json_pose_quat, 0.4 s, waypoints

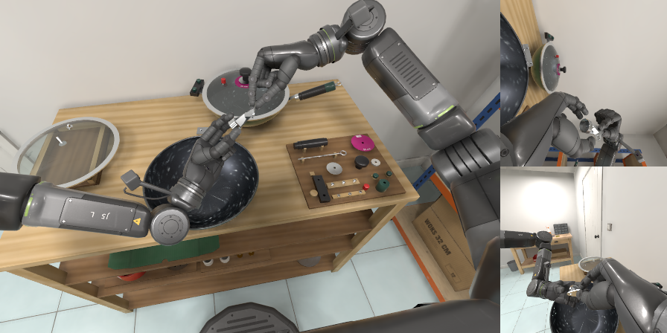R 444 -94 335, -48 54 -69, 54 80 26, 0, tips 16 43 124, 19 53 125, 6 45 63, -10 43 56, -22 41 51. L 427 -42 294, 18 -79 59, -95 1 31, 42, tips 15 -18 124, 24 -75 125, 7 -75 125, -10 -40 66, -21 -39 60. Base. Head -10 52. Camera 67 -14 630, 60 -11 -79, -17 -98 0
{"right": {"position": [0.444, -0.094, 0.335], "rotation": [0.322, -0.221, -0.893, -0.224], "gripper": 0.000, "thumb": [0.016, 0.043, 0.124], "index": [0.019, 0.053, 0.125], "middle": [0.006, 0.045, 0.063], "ring": [-0.010, 0.043, 0.056], "little": [-0.022, 0.041, 0.051]}, "left": {"position": [0.427, -0.042, 0.294], "rotation": [0.677, 0.404, -0.209, 0.578], "gripper": 0.042, "thumb": [0.015, -0.018, 0.124], "index": [0.024, -0.075, 0.125], "middle": [0.007, -0.075, 0.125], "ring": [-0.010, -0.040, 0.066], "little": [-0.021, -0.039, 0.060]}, "base": [0.000, 0.000, 0.000], "head": [-0.174, 0.909]}

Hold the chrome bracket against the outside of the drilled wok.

{"right": {"thumb": [0.020, 0.055, 0.119], "index": [0.019, 0.040, 0.119], "little": [-0.022, 0.041, 0.052]}, "left": {"gripper": 0.040, "thumb": [0.015, -0.020, 0.124], "index": [0.024, -0.073, 0.125], "middle": [0.007, -0.073, 0.125], "ring": [-0.011, -0.040, 0.066], "little": [-0.021, -0.039, 0.059]}}
